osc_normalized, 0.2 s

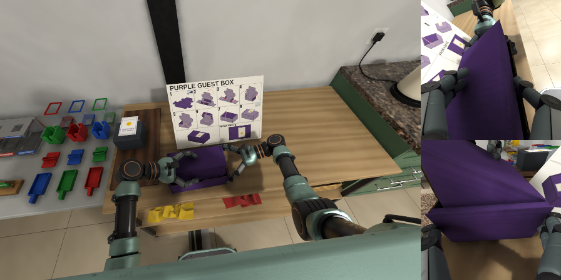R 487 -107 844, -4 92 -38, 100 4 0, 126, tips 0 -83 140, 12 83 140, -12 82 141. L 448 15 908, 23 -82 -53, -94 -5 -34, 76, tips 0 45 145, 12 -44 147, -12 -51 146. Base. Head -7 54. Camera 126 -9 1532, 58 -7 -81, -12 -99 0

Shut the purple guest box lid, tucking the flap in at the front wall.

[0.000, 0.000, 0.000, 0.000, 0.000, 0.000, -1.00, 0.000, 0.008, 0.002, 0.000, 0.000, 0.000, 0.000, -0.007, 0.001, -0.104, -0.001, -0.042, 0.001, 0.015, -0.001, 0.04, 0.000, -0.009, 0.000, 0.000, 0.014, 0.000, 0.000, 0.000, 0.000, 0.000, 0.000, 0.000, 0.000, 0.000]
